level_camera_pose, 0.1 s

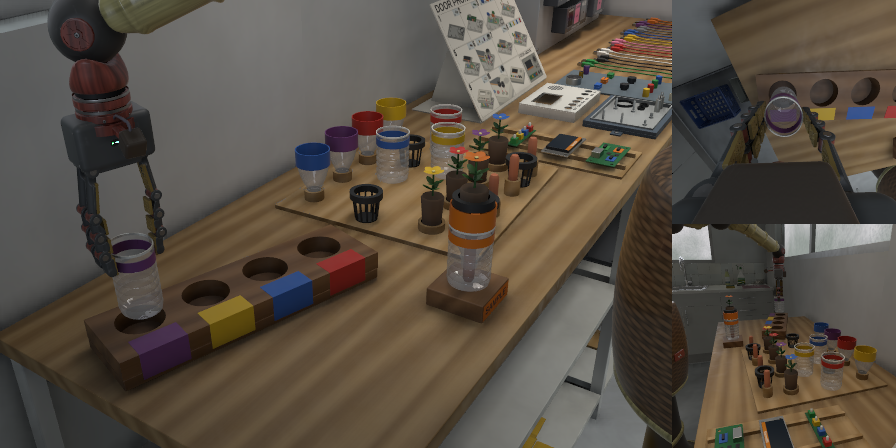R -273 451 801, 1 100 0, 78 -1 62, 56. Base. Camera 614, -1 47 88, 100 3 0
R432613450501600500578499562056 B500500500

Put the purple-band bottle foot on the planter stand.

R431615450500600500578500562054
